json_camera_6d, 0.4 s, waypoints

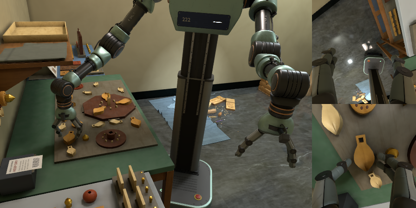R -405 140 1132, -5 88 47, 100 4 4, 59, tips 0 -39 145, 12 38 146, -12 38 146. L 324 156 725, -5 88 47, -98 -14 15, 126, tips 0 75 145, 12 -74 147, -12 -74 147. Base. Camera 720, 5 -88 -47
{"right": {"position": [-0.405, 0.140, 1.132], "rotation": [-0.019, -0.472, 0.882, 0.998, 0.038, 0.042], "gripper": 0.059, "thumb": [0.000, -0.039, 0.145], "index": [0.012, 0.038, 0.146], "middle": [-0.012, 0.038, 0.146]}, "left": {"position": [0.324, 0.156, 0.725], "rotation": [-0.194, 0.451, -0.871, -0.980, -0.135, 0.148], "gripper": 0.126, "thumb": [0.000, 0.075, 0.145], "index": [0.012, -0.074, 0.147], "middle": [-0.012, -0.074, 0.147]}, "base": [0.000, 0.000, 0.000]}

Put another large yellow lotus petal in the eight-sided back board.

{"right": {"position": [-0.407, 0.155, 1.140], "rotation": [-0.014, -0.463, 0.886, 0.998, 0.046, 0.040], "gripper": 0.061, "thumb": [0.000, -0.039, 0.145], "index": [0.012, 0.039, 0.146], "middle": [-0.012, 0.038, 0.146]}, "left": {"position": [0.324, 0.156, 0.725], "rotation": [-0.194, 0.450, -0.872, -0.980, -0.136, 0.148], "gripper": 0.126, "thumb": [0.000, 0.075, 0.145], "index": [0.012, -0.074, 0.147], "middle": [-0.012, -0.074, 0.147]}, "base": [0.000, 0.000, 0.000]}
